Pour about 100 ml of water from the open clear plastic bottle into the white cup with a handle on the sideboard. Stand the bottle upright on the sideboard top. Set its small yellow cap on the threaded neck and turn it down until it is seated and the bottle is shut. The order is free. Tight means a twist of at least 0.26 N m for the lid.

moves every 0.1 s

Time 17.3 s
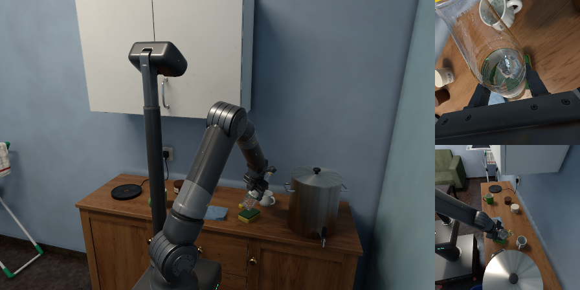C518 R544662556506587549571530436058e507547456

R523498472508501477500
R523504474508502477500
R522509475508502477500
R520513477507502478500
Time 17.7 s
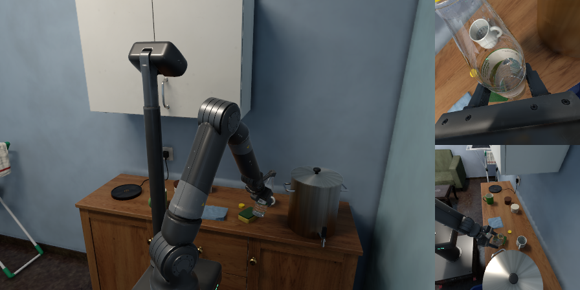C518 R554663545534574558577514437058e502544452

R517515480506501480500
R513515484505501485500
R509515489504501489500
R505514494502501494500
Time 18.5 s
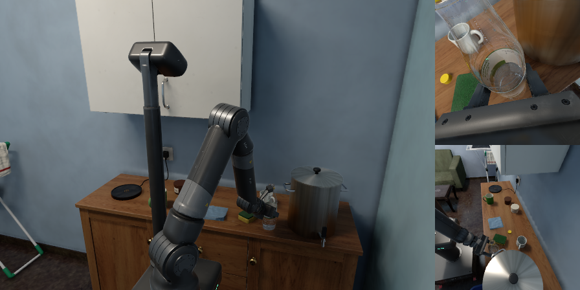C518 R560673538552557563577500437058e510550460

hold
hold
hold
R500499500500500500500
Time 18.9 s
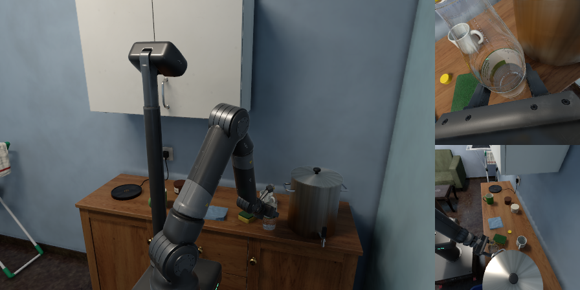C518 R560673538552557563577500437058e510550460

hold
hold
hold
R500500500500500500528
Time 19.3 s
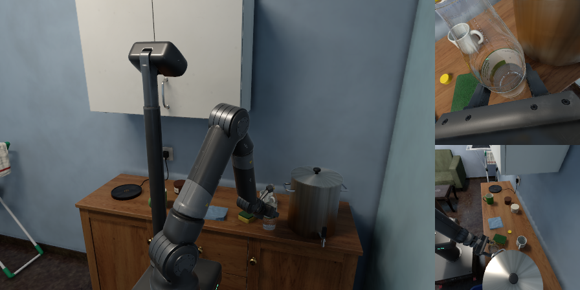C518 R560673538552557563577500437058e510550460

hold
hold
hold
hold
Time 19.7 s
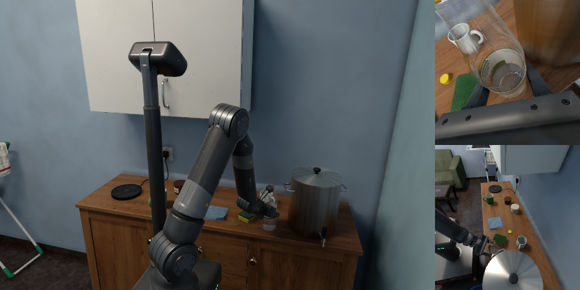C518 R560673538552557563577500437067e510550460

hold
hold
hold
hold
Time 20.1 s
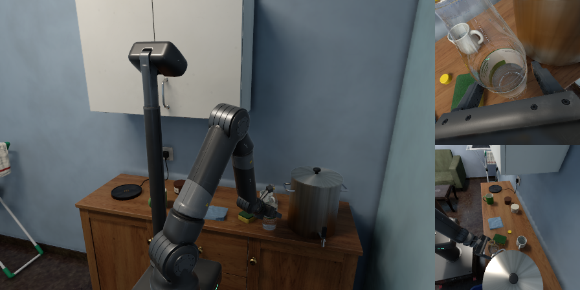C518 R560673538552557563577500437086e510550460

hold
R497497497
R493494493
R487489487499499500500
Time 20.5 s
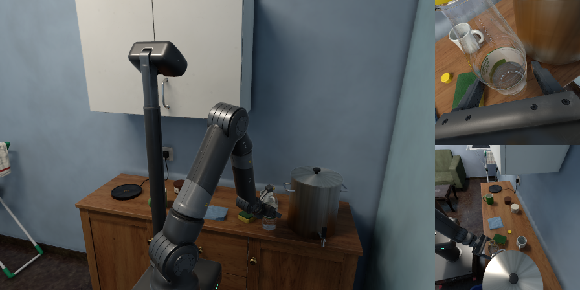C518 R559672536552557563577500437086e508549459

R482486483497498501497
R475485482494495502500
R471489485489492504500
R469496491484488505500
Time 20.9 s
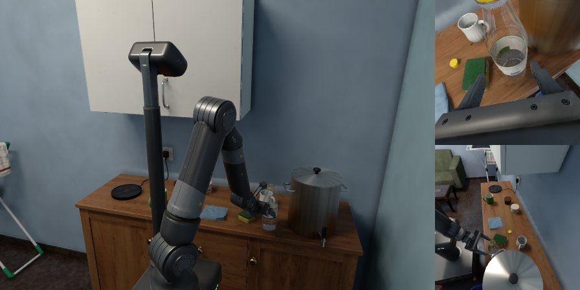C518 R550667530546564561581497442083e498542450

R469502498480485506497
R471505508480483506500
R473506518482481505497
R477508530485481504500
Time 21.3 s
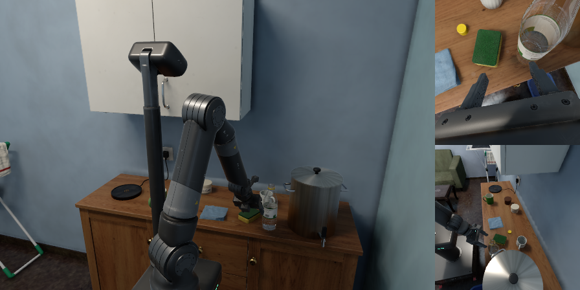C518 R538669532528582550593490465077e492540449

R480508539488481503497
R483508547491481502500
R485508550493481501497
R488509551492482502500
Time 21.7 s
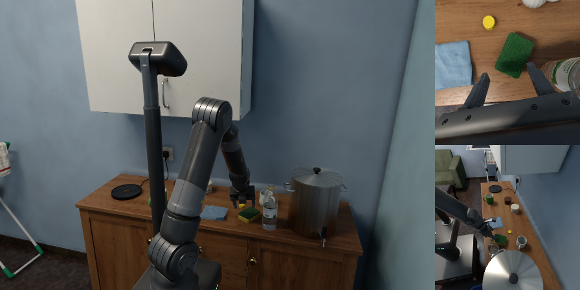C518 R530672550513589543599489493071e498546460

R491509549489485502497
R496509547484489503500
R500509544480492504497
R506509538478496504500
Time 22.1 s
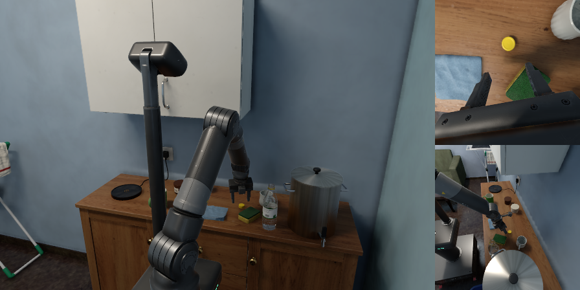C518 R528676569503597524599494512065e505557478

R507508531480498503497
R505505522485499502500
R504503513490500501497
R501501506495500500500
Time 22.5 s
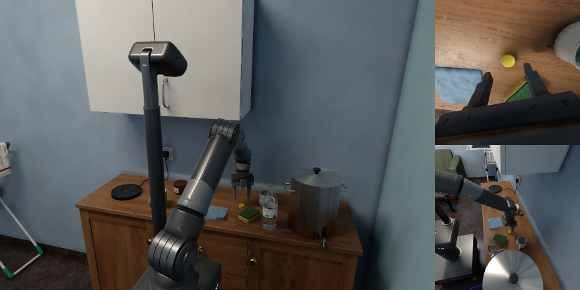C518 R530678579500600502599500515059e508570493

R501500502498500500497
hold
hold
R500504499500500500497
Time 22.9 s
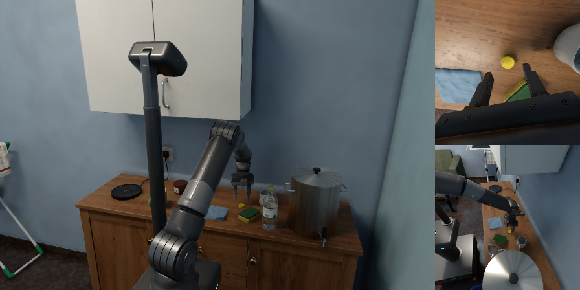C518 R530678579500600500599500515056e508571494

R501509500500500500493
R501517500
R501521501
R501522500
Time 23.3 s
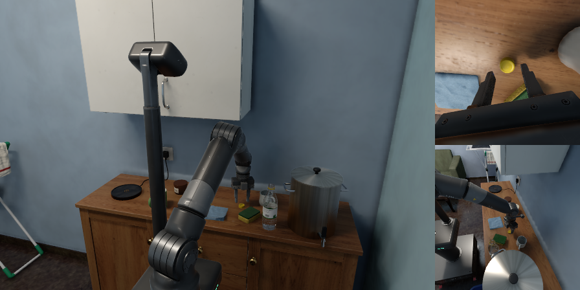C518 R530684579500600500599501515049e509573496

R501518500500500500460
R500512500500500500460
R500508500500500500460
hold
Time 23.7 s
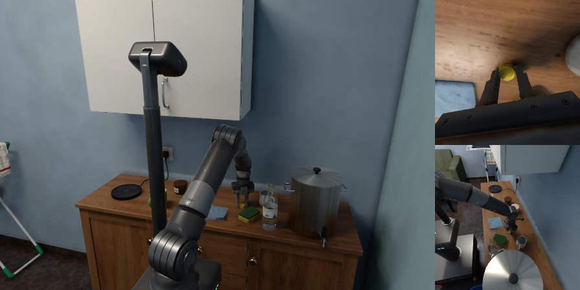C518 R530690579500600500599500515030e510576498

hold
hold
hold
hold
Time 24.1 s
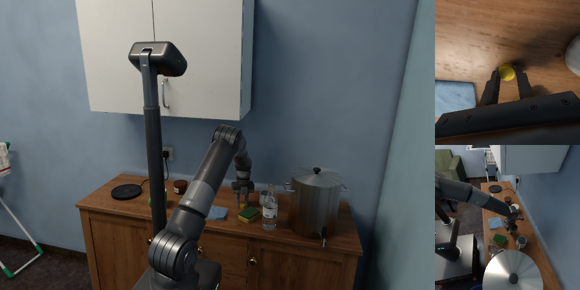C518 R531690579500600499599501515030e510576498

hold
hold
R500499500
R500495500
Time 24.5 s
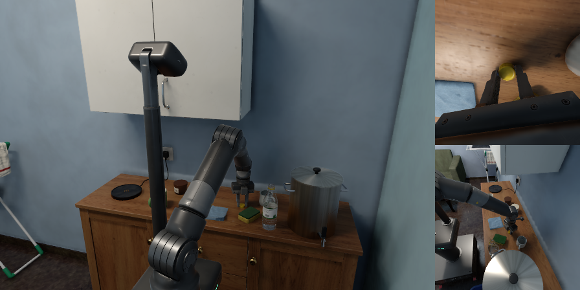C518 R531690579500600499599501515030e510576498

R501485498501496500500
R503474495501491500500
R507465489500483500500
R510459484500475500500
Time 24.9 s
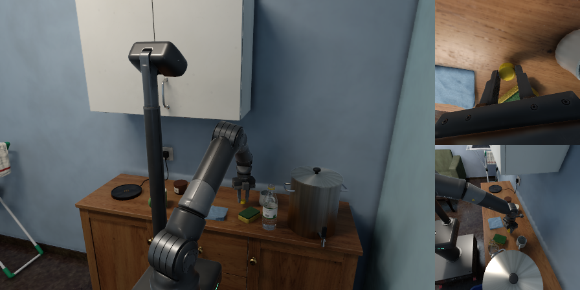C518 R532681577500600500596500527030e511571493

R514455479500467500500
R516454475500462500500
R518454473500460500500
R518455472499459500500
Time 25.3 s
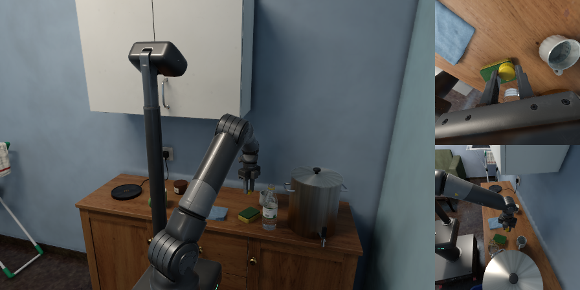C518 R538662568500600501571500571030e514562479

R518457470499459500500
R519459468500458500500
R521462465500457500500
R521466463500456500500e499484465
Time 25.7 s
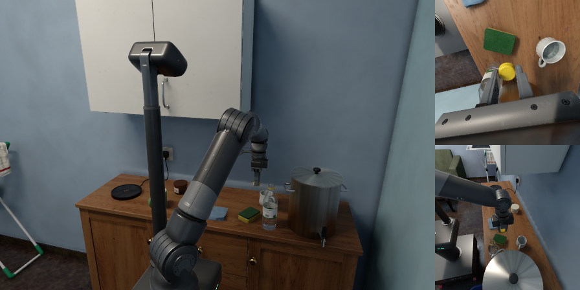C518 R547645555500600500519500598030e516554464

R522471461500456500500e497486466
R521475460500457500500
R519483465499463500500
R514489473499471500500
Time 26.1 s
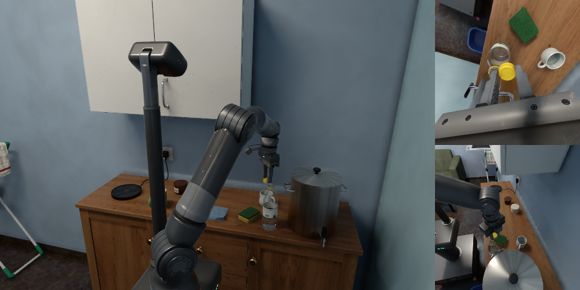C518 R555635539500600500461500592030e515549451

R509497484500481500500
R504500491500490500500
R502503497
hold
